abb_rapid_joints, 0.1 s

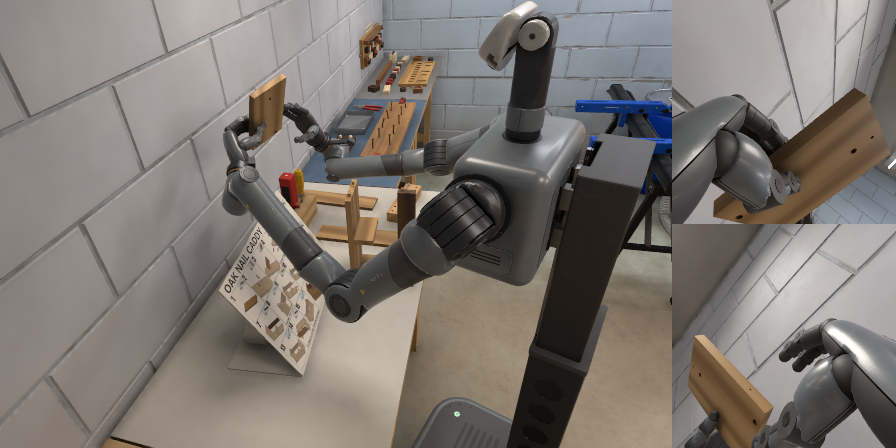R joints 51 21 -35 41 13 70 100, 707 -83 412, -6 95 31, 57 -23 79, 80, tips 17 -1 124, 28 95 125, 6 95 125, -17 95 121. L joints 35 13 5 92 102 -41 11, 686 69 474, 2 -98 20, -88 -11 -47, 9, tips 17 -31 123, 24 -57 124, 6 -56 124, -13 -56 121. Torso joints 758. Base. Camera -145 811 892, 52 -64 -57, -81 -58 -8
T_ROB_R: MoveAbsJ [51.2,20.8,-35.1,41.0,12.9,70.0,100.0], vmax, fine, tool0;
T_ROB_R: g_MoveTo 79.6;
T_ROB_R: Set_thumb [16.8,-1.1,123.6];
T_ROB_R: Set_index [28.0,95.0,124.9];
T_ROB_R: Set_middle [5.6,95.0,125.0];
T_ROB_R: Set_ring [-16.9,94.9,120.8];
T_ROB_L: MoveAbsJ [35.1,13.0,5.4,92.5,101.6,-40.7,10.9], vmax, fine, tool0;
T_ROB_L: g_MoveTo 9.0;
T_ROB_L: Set_thumb [16.6,-31.4,122.7];
T_ROB_L: Set_index [24.5,-57.5,124.0];
T_ROB_L: Set_middle [5.6,-56.5,124.3];
T_ROB_L: Set_ring [-13.3,-55.7,120.8];
Set_torso [758.5];
Set_base [0.0,0.0,0.0];

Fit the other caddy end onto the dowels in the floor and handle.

T_ROB_R: MoveAbsJ [51.1,20.9,-35.1,41.3,12.8,69.9,99.9], vmax, fine, tool0;
T_ROB_R: g_MoveTo 80.0;
T_ROB_R: Set_thumb [17.0,-1.1,123.9];
T_ROB_R: Set_index [27.7,95.6,124.8];
T_ROB_R: Set_middle [5.6,95.2,125.0];
T_ROB_R: Set_ring [-16.9,94.3,120.9];
T_ROB_L: MoveAbsJ [34.8,13.0,4.9,93.3,101.0,-39.9,11.7], vmax, fine, tool0;
T_ROB_L: g_MoveTo 0.0;
T_ROB_L: Set_thumb [23.9,-77.6,94.2];
T_ROB_L: Set_index [22.5,-29.4,108.9];
T_ROB_L: Set_middle [5.6,-38.5,114.3];
T_ROB_L: Set_ring [-13.3,-50.6,118.8];
